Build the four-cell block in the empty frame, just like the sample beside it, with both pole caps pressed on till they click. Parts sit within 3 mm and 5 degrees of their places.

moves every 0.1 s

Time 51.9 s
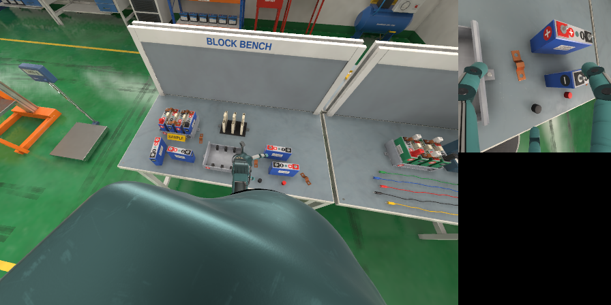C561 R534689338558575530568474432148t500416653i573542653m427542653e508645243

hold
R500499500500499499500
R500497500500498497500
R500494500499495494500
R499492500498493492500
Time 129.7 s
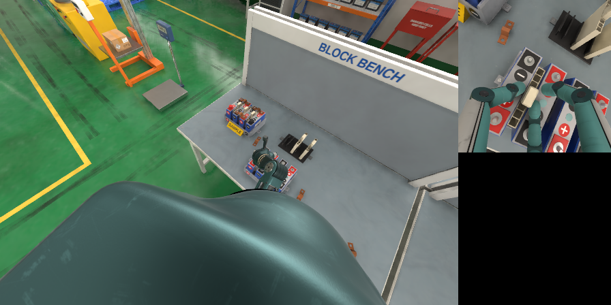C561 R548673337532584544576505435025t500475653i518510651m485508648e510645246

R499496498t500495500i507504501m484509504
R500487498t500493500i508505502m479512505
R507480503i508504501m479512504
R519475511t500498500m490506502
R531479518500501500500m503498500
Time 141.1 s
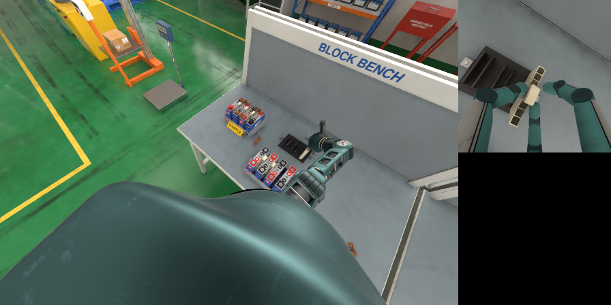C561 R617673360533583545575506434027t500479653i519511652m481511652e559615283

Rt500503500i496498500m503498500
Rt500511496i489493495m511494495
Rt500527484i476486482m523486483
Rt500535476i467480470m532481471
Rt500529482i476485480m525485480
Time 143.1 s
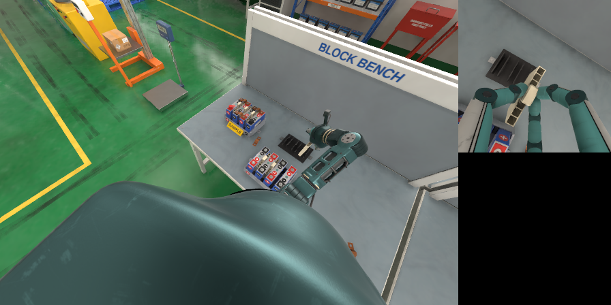C561 R603647350534582546574506433011t500479652i509505649m491505648e550626276

R459484470t500524486i492486492m505488494
R458489468i493486492m505488494
R459492466i493486492m505488494
R461496464t500526485i492485491m506487493
R463499462t500528483i490484489m507486492
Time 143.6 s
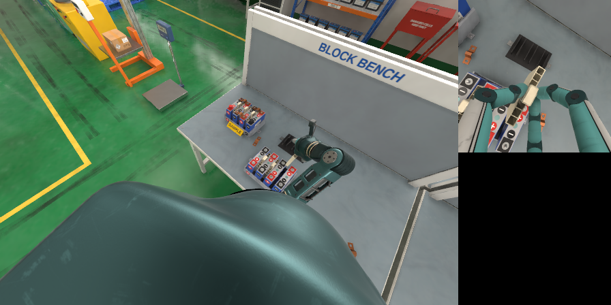C561 R581642331534582546574506433011t500480652i509505649m491505648e536637264

R464502462i490483489m508485492
R466504466i490483489m508485492
R474509475t500529483i489483489m508485492
R484511484i489482488m508484491
R493508493i490482489m507484492
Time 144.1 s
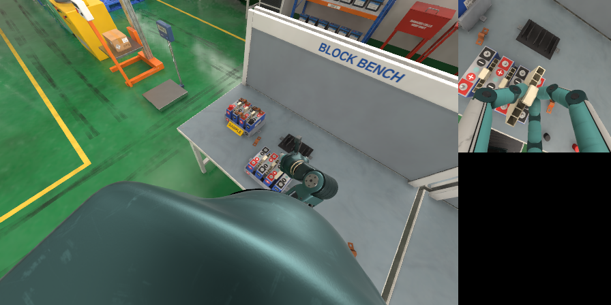C561 R568645317534582546574506433011t500480651i509505648m491505648e522643252

R498503498t500529482i490482489m507484492
Ri491482489m506484492
Ri491482489m506484492
R500500500499499500500i491482489m506484492
R501501500498497499500i491481489m506484492
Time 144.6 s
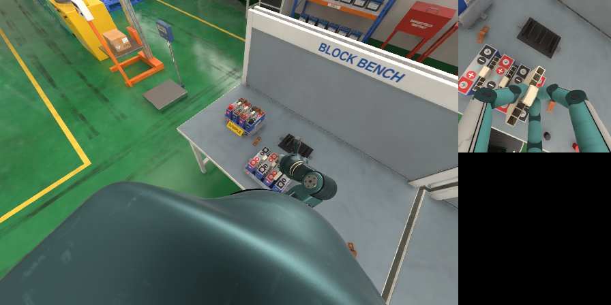C561 R568646317534583545575505434011t500480651i509505648m491505648e521644252

R503502501497496498500t500530481i491481489m506484492
R503508501497497499500i491481489m505483492
R502515500498498500500i492481489m505483493
R500521500i492481489m505483493
R499526499i491480489m505483493
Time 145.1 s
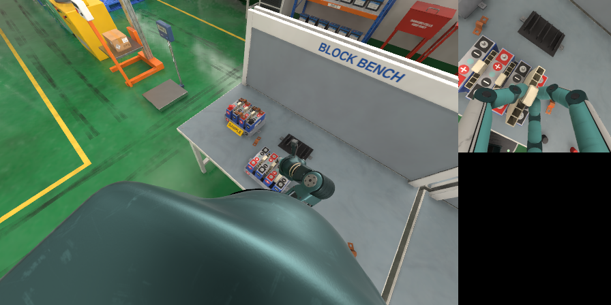C561 R568653317533584544578502437011t500480651i509505648m491505648e520644251

R499528499t500531480i491480489m505483492
R500527500i491480488m506482492
R500525500i491480488m505482492
R500522500i491480488m506482492
R500520500t500532479i491480488m506482492
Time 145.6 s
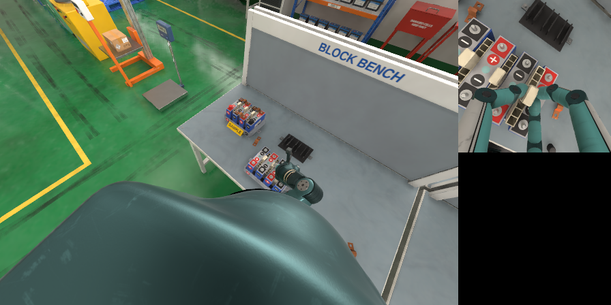C561 R568667317533584544578502437011t500480651i509505648m491505648e514645247

R500520500i491480488m506482492
R499517499i491480488m506482492
R499512499i491480488m506482492
R500506500i491480488m506482492
Ri491479488m506482492
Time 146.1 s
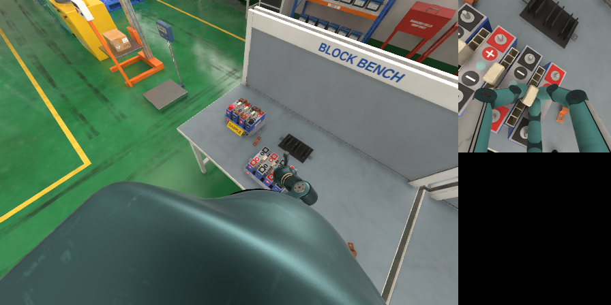C561 R568673317533584544578502437011t500480651i510506648m491505648e511645245

Rt500532478i490479488m506482492
Rt500533478i490479488m506482492
Rt500526485i490487491m507489494
R500501500t500509496i497495497m502495498
R500500500t500499500i501500500m499500500
Rt500499500i501501500m499501500
Rt500499500i502501500m498501500
Ri502501500m498501500
hold
